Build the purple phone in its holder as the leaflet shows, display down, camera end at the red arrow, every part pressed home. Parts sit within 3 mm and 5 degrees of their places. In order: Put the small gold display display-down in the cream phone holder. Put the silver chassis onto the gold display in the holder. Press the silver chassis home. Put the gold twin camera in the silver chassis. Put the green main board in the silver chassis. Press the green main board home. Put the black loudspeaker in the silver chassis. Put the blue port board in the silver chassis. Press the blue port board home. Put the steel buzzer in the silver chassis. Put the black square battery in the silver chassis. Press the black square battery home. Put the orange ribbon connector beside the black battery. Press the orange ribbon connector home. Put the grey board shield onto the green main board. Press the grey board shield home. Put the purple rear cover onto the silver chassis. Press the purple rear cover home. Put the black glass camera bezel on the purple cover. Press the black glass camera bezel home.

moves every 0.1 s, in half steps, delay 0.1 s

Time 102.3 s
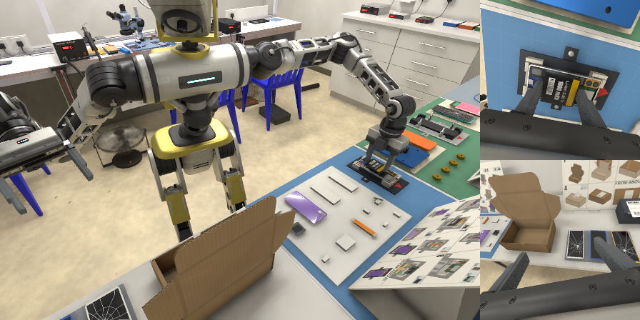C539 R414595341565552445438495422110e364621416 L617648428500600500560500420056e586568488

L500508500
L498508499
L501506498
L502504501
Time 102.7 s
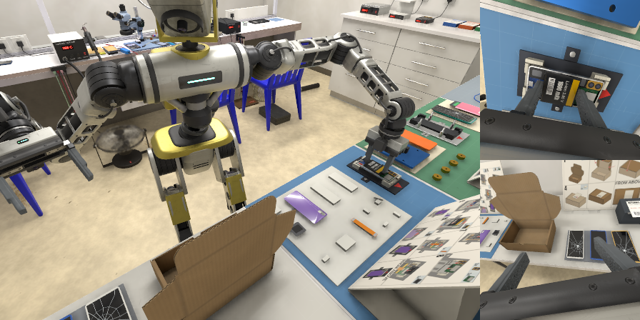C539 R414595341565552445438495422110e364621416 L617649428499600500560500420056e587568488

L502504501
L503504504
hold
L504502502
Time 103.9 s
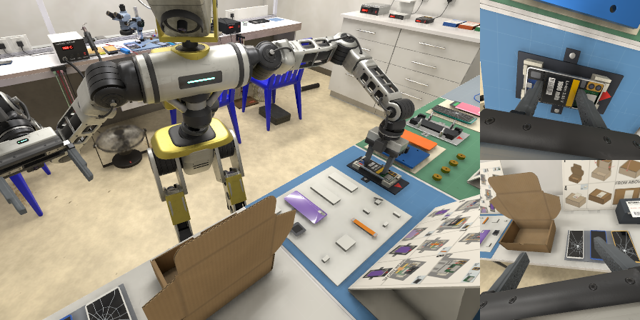C539 R414595341565552445438495422110e364621416 L617650428500600500560500420056e587569488

L500502500498500499506
hold
hold
L500496500
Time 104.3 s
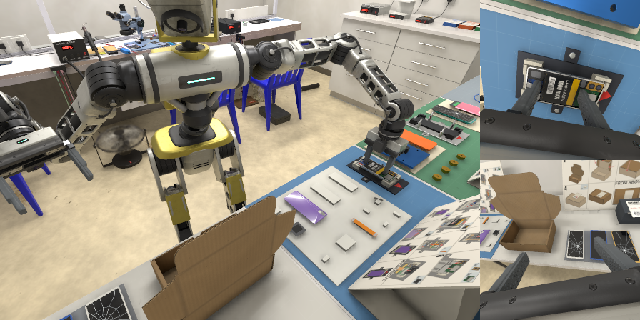C539 R414595341565552445438495422110e364621416 L617650428500600500560500420062e587568488

L500490500
hold
L500496500
hold
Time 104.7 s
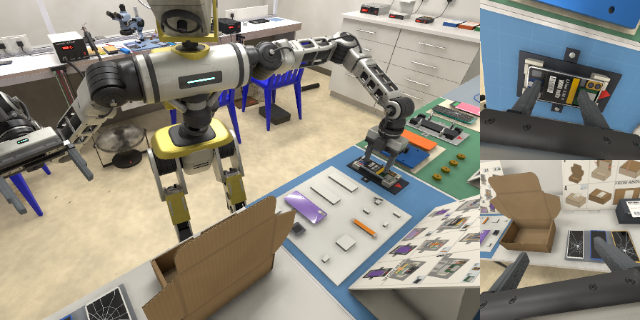C539 R414595341565552445438495422110e364621416 L617649428500600500560500420062e586568489

hold
L500500500500500500460
L500500500500500500460
L500500500500500500460
L500500500500500500478
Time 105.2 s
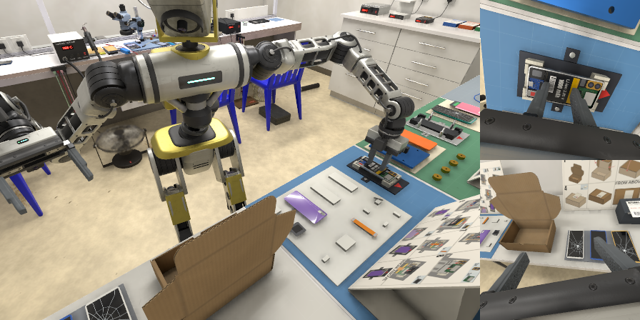C539 R414595341565552445438495422110e364621416 L617649428500600500560500420022e586568489

hold
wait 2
L501500498
L501502498502502501500
L501506498
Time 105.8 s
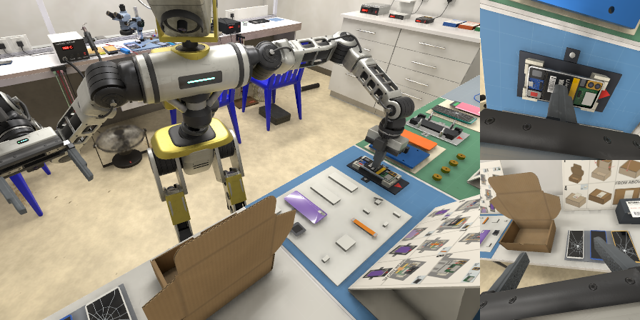C539 R414595341565552445438495422110e364621416 L617649428500600500560500420000e586568489

L500510500500500500500
L499516502
L499518502
L499526502
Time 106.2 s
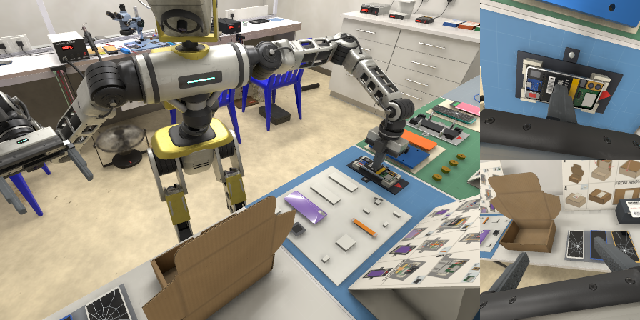C539 R414595341565552445438495422110e364621416 L617650428500600500559500419000e587569488

L499530502
L499530502
L499526502
L499520502
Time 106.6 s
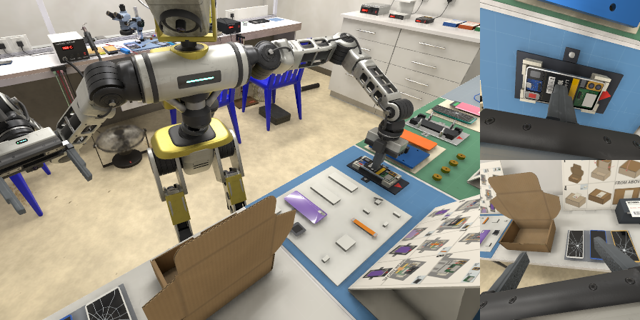C539 R414595341566552445438495422110e364621417 L617651428501600499559499420000e587569488

L499512502
L499506502
L499504502
hold
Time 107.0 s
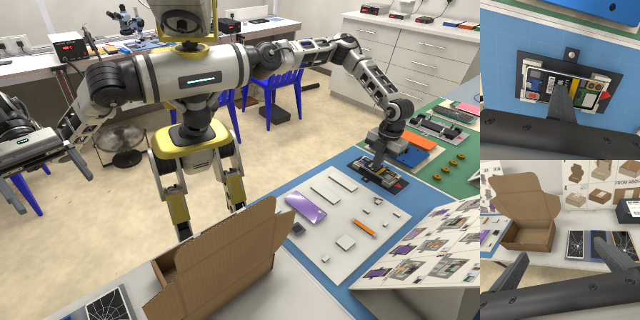C539 R414595341565552445438495422110e364621416 L617650428500600500559500420000e587569488

hold
L499494502
L499482502
L500474500
L500476500
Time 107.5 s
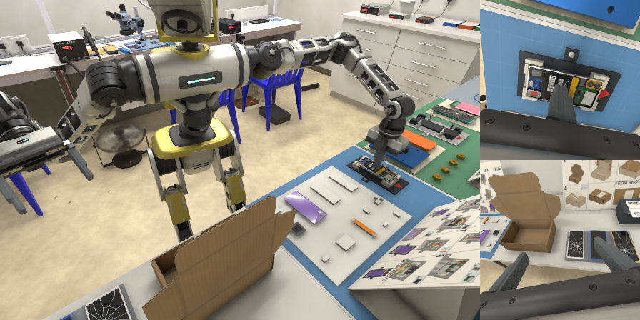C539 R414595341565552445438495422110e364621416 L617648428500600500559500420000e586568488

L501486498
hold
L500500500
hold
L498500499500500500522
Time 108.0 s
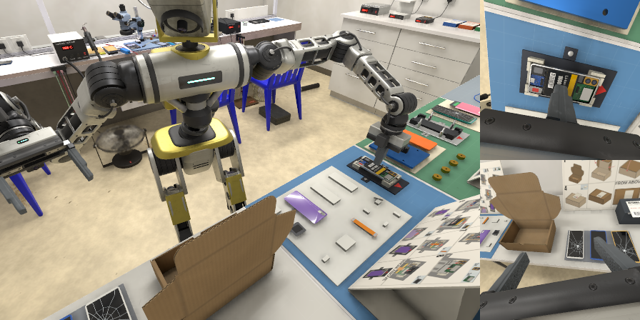C539 R414595341565552445438495422110e364621416 L617645428500600500559500420000e586567489

L495498491499504497500
L491492478498512495500
L484488455495524487500
L475486432493538479500
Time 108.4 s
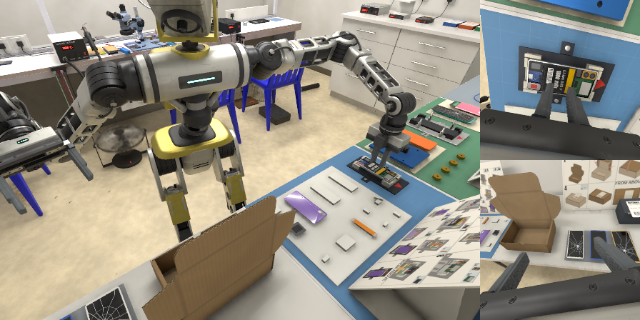C539 R414595341565552445438495422110e364621416 L616644425503600499554498416022e586567489

L466486415491552469500
L462488404491564464500
L458492398493574468500
L456496399501578476500e515544445
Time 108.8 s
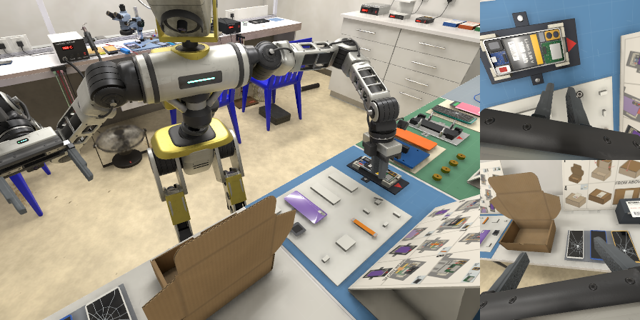C539 R414595341565552445438495422110e364621416 L608642406522597487514484402022e588572485

L452500401511578487500e516546426
L449504402518578500500e512552410
L445512407525574512500e506554392
L444516413531570519500e497546377
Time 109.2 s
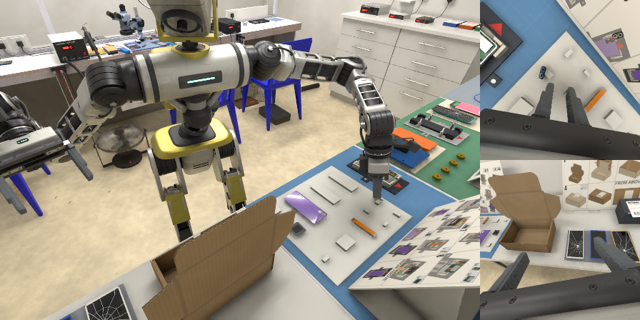C539 R414595341565552445438495422110e364621416 L598642386519597483457493410022e591582469

L451518421528560520500
L459520434523546518500
L472520456514530511500
L484516474506518505500
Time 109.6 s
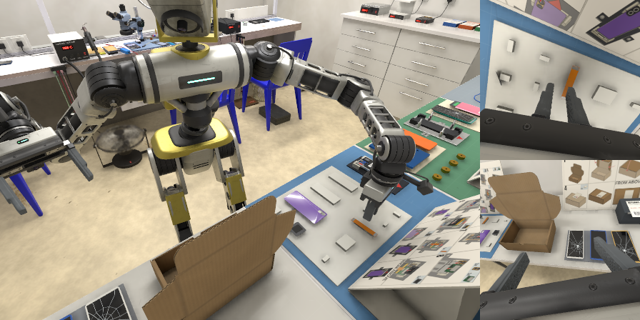C539 R414595341565552445438495422110e364621416 L589645371502600497428500431022e589590445

L494508490
hold
hold
L500508500
L499516497
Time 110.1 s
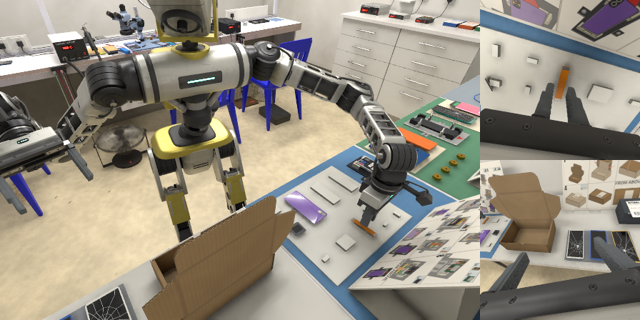C539 R414595341565552445438495422110e364621416 L587647368500600500422500437022e587591440

L497524496501498498500
L496526498
L498520499500500500500
L500512500
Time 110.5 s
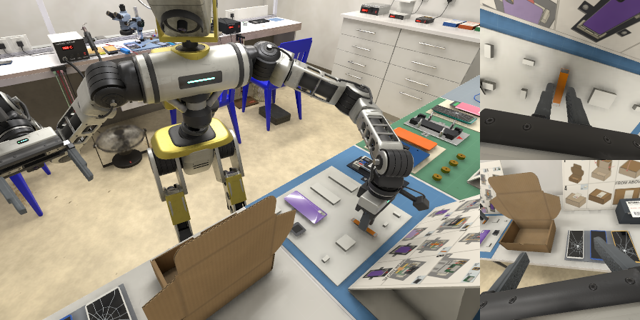C539 R414595341565552445438495422110e364621416 L586652367500600500423500436022e587593439

hold
hold
hold
L500500500500500500497
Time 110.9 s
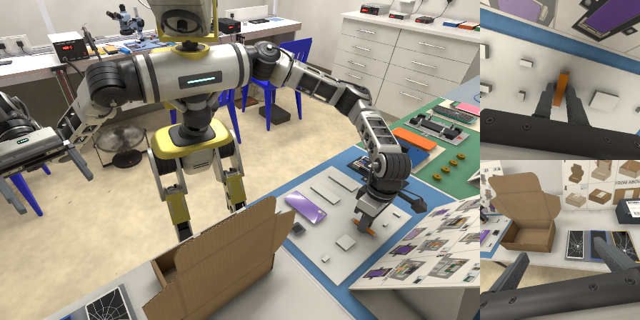C539 R414595341565552445438495422110e364621416 L586653367500600500423500436022e586593439

L500500500500500500496
hold
L500500500500500500497
hold
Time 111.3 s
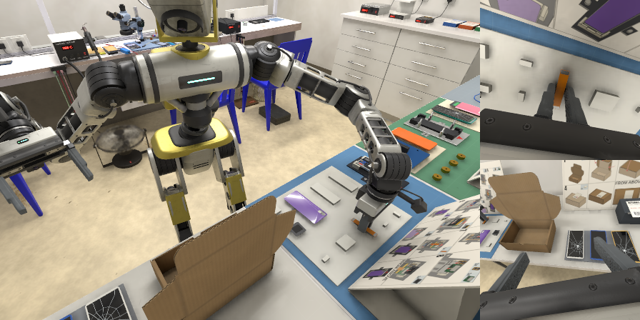C539 R414595341565552445438495422110e364621416 L586653367500600500423500436018e586593439

L500500500500500500497
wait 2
L500498500
L500492500
L504480506498500499500
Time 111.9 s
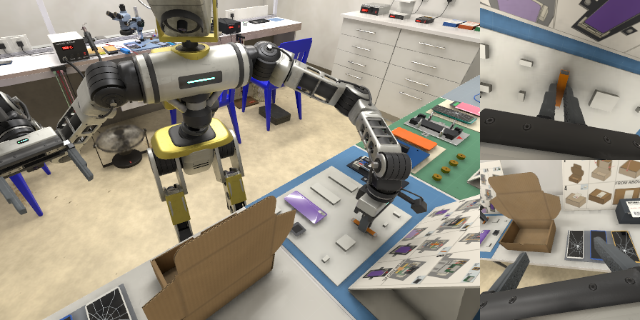C539 R414595341565552445438495422110e364621416 L586653367500600500423500436013e586593439

L511462519497500496500
L524456538489500490500
L539464561480500482500
L549476579476502475500
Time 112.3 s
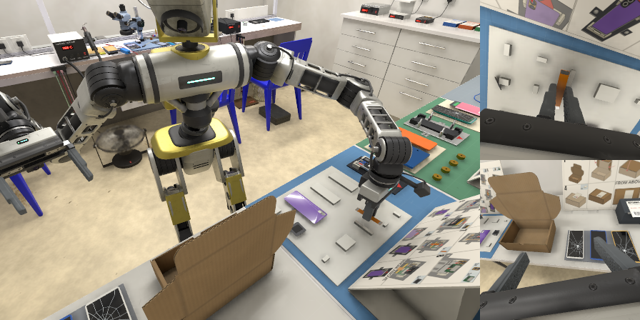C539 R414595341565552445438495422110e364621416 L590646373506600494423501436013e589590445

L552482585478502472500
L551488587485502475500
L548494590495502482500
L547500591506502492500
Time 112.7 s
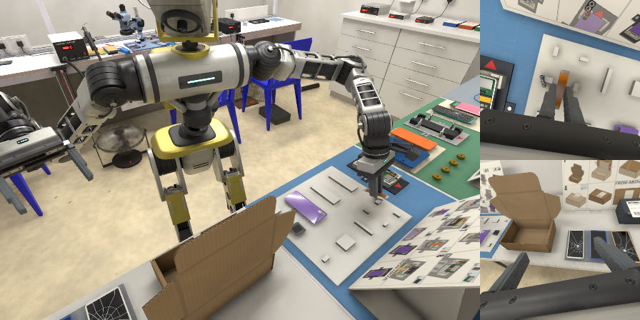C539 R414595341566552445438495422110e364621416 L601642391524595481423507437013e591581471

L545504595513502504500
L543510596519500516500
L540514597521500526500
L534516590519502529500
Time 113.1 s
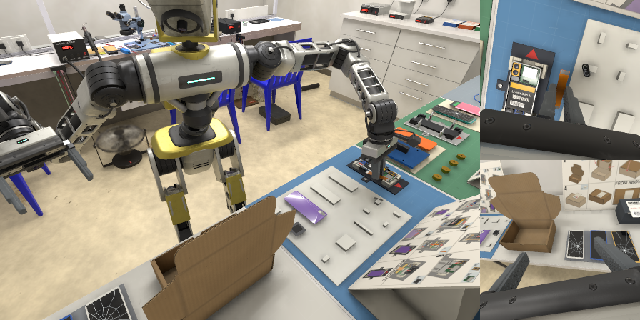C539 R414595341565552445438495422110e364621416 L610643411519598490422509439013e588572484

L531518579516502527500
L523520558510502520500
L516516536504500511500
L508510520503500504500
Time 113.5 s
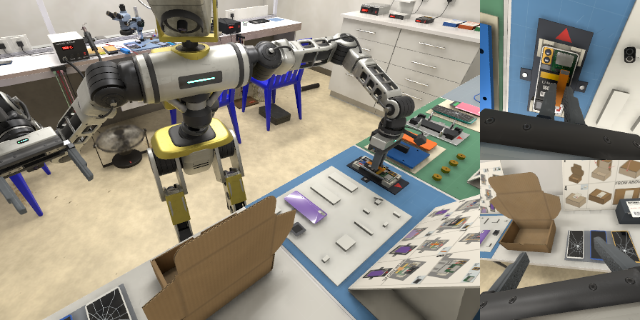C539 R414595341565552445438495422110e364621416 L616647426501600499420500440013e587569488

L505504509502500501500
hold
hold
L498500499
L498502499
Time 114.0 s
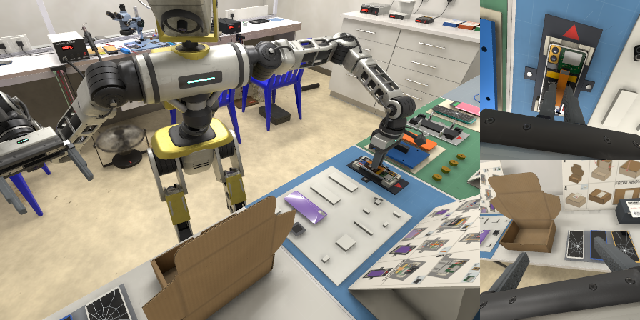C539 R414595341565552445438495422110e364621416 L617648428500600500420500440013e586568488

L499504497
L499508497
L500508500
L500508500
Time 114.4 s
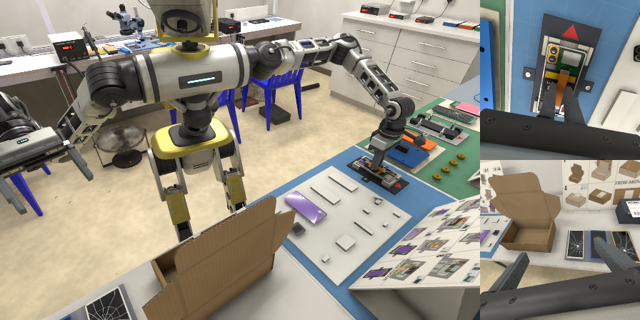C539 R414595341565552445438495422110e364621416 L616649427500600500420500440013e587569488

L500506500
L500504500
L500502500
L500502500
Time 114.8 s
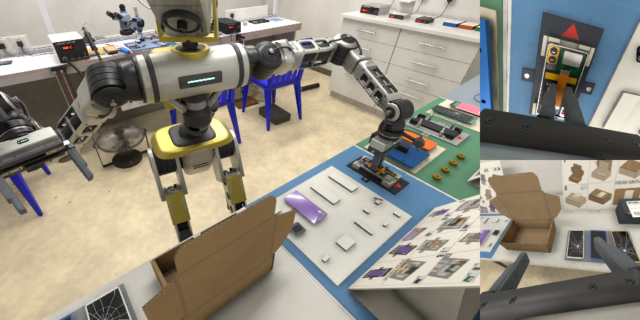C539 R414595341565552445438495422110e364621416 L617650427500600500420500440013e587569488

hold
hold
L500502500500500500505
hold
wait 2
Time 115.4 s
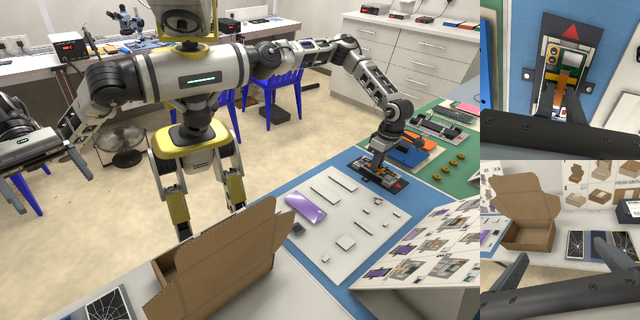C539 R414595341565552445438495422110e364621416 L617650427500600500420500440019e587569488

L500498500
L500492500
L500490500
hold
hold
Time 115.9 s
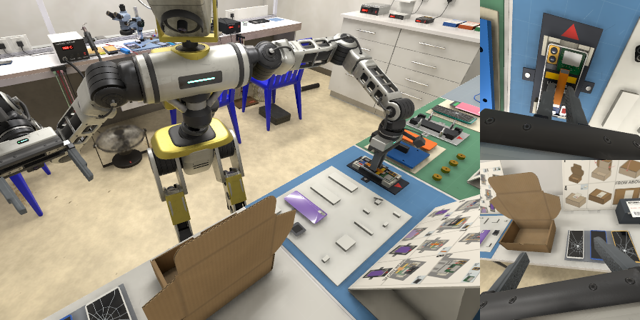C539 R414595341565552445438495422110e364621416 L616649427500600500420500440018e587569488

hold
L500500500500500500481
hold
hold
hold
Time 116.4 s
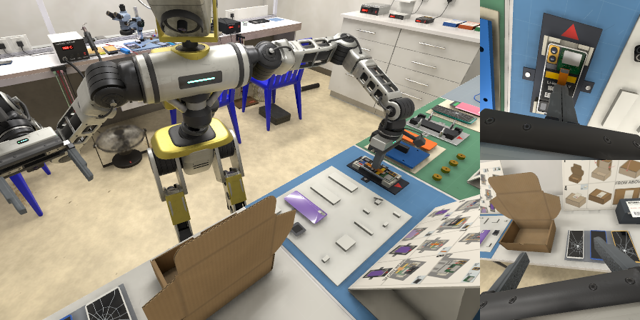C539 R414595341565552445438495422110e364621416 L616649427500600500420500440000e587569488

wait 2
L500502500
L500506500
L500512500
L500516500
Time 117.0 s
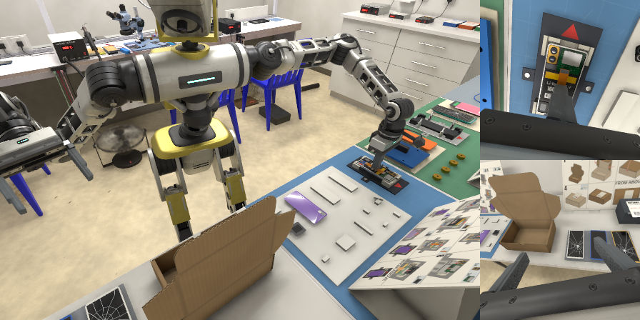C539 R414595341565552445438495422110e364621416 L616650427500600500420500440000e587569488

L500520500
L500528500
L499530502
L499530502
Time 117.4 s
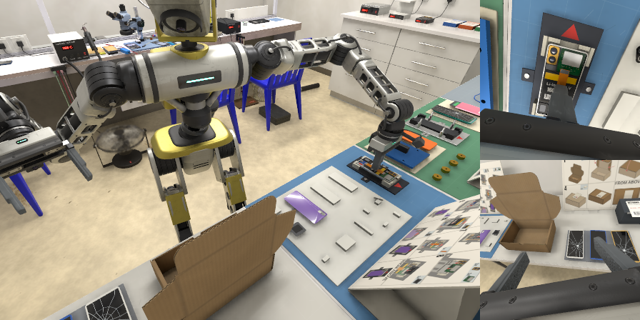C539 R414595341566552445438495422110e364621416 L617650427501600500420501440000e587569488

L499526502
L499518502
L499512502
L500506500
L500504500
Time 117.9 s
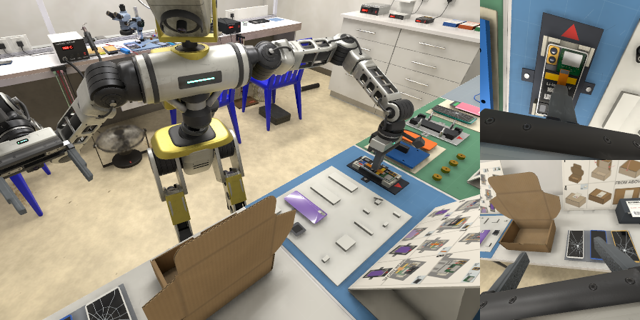C539 R414595341565552445438495422110e364621416 L617650427500600500420500440000e587569488

hold
hold
L500494500
L499484502
L500476500
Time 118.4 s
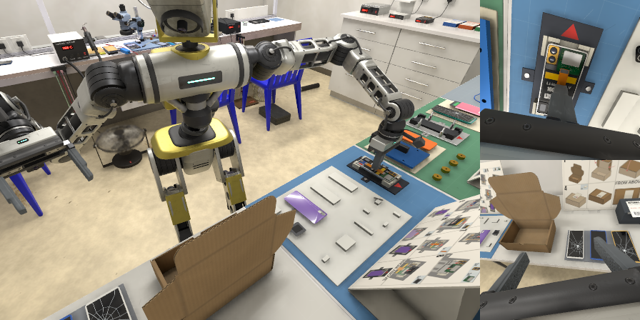C539 R414595341565552445438495422110e364621416 L616649427500600500420500440000e587569488

L500476500
L500486500
hold
hold
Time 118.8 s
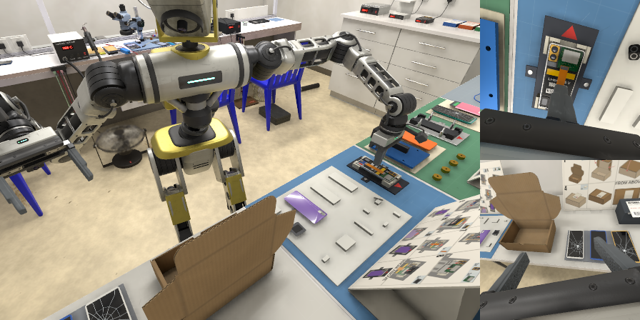C539 R414595341565552445438495422110e364621416 L616646428500600500420500440000e586568489

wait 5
L493498492500500500540
L483496485499502497540
L466492470496502494530
L450488456494502488500
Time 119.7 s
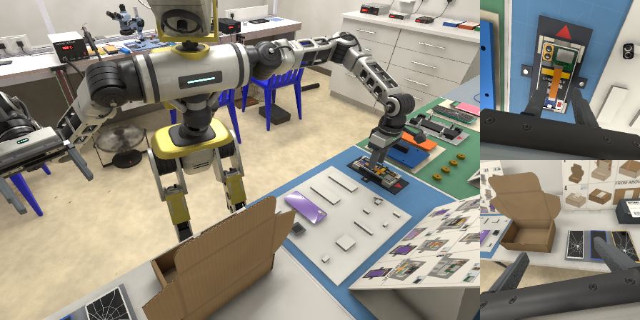C539 R414595341565552445438495422110e364621416 L614645425502600500419501441045e586568489

L435488442491502482500
L427488436486502478500
L423492434483502481500
L424492432484502483500
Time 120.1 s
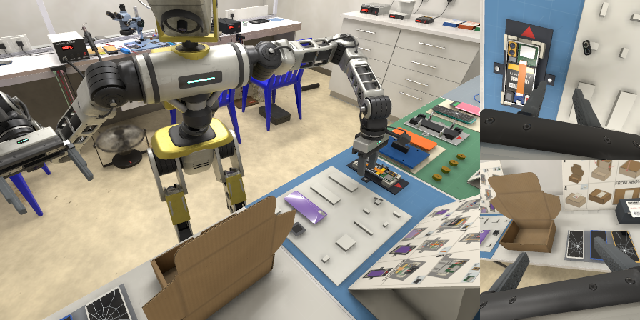C539 R414595341565552445438495422110e364621416 L600642413515598492419507442045e587569488

L422494431484502488500
L420496431485504495500
L418498434488504501500e513540440
L418500434493504505500
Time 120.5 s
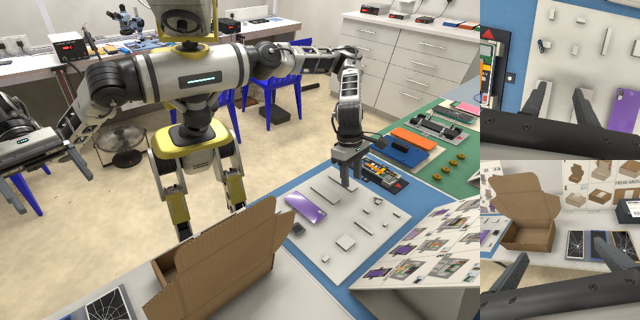C539 R414595341565552445438495422110e364621416 L583641399521596480418506443045e589576480

L416502435497504510500
L414506439504504515500
L414506439511504519500
L415506441516502517500
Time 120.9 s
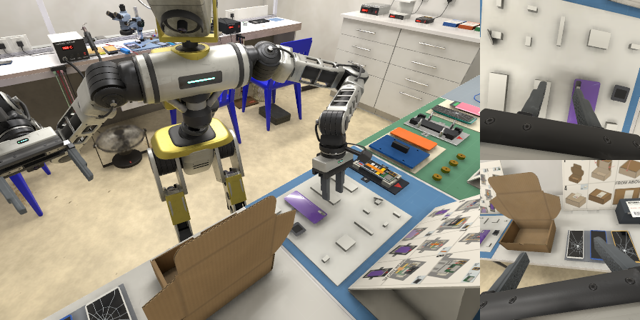C539 R414595341565552445438495422110e364621416 L565642385513597480417500445045e591586463

L415508441519502516500
L416512444520502514500
L425514448520502510500
L437514456515502505500
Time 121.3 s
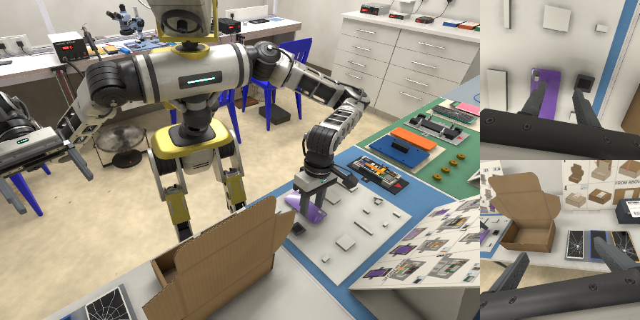C539 R414595341565552445438495422110e364621416 L547644373502600494416498446045e586595439

L457512468509502504500
L475510483
L488506492
hold
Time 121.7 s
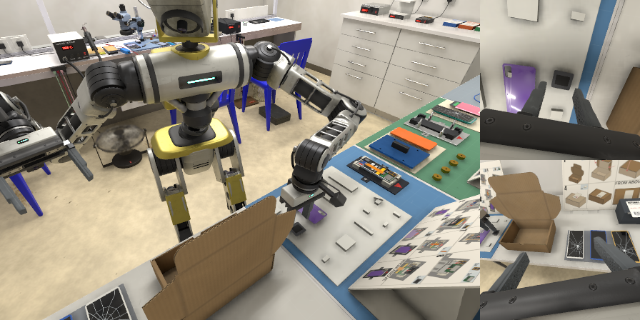C539 R414595341565552445438495422110e364621416 L539646367500600500415500447045e579599427

hold
hold
L502508501
L502518501
L502528501
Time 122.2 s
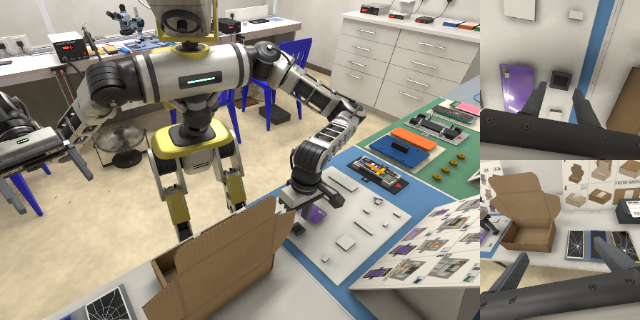C539 R414595341565552445438495422110e364621416 L539648367500600500415500447045e579599426

L500530500
L500524500
L500514500501500498500
hold
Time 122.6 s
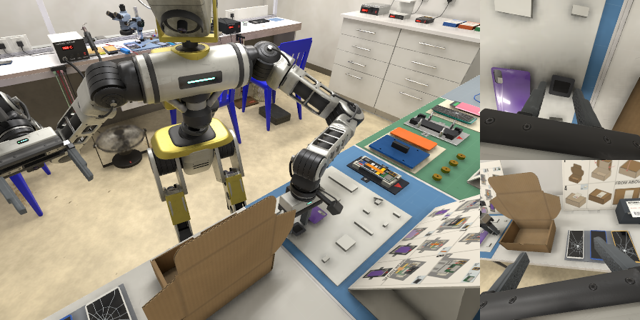C539 R414595341565552445438495422110e364621416 L539653367500600500415500447045e578601427

hold
hold
hold
L500500500500500500497
L500500500500500500496
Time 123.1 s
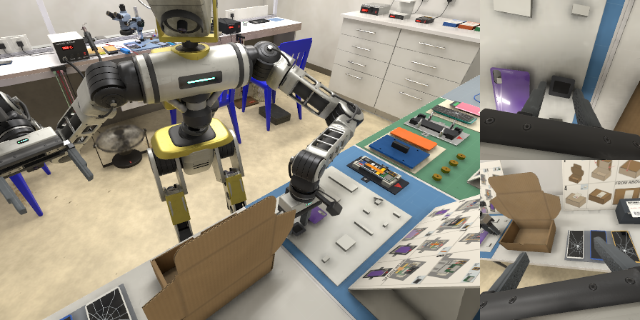C539 R414595341565552445438495422110e364621416 L539653367500600500415500447043e578602427

hold
L500500500500500500497
hold
L500500500500500500497
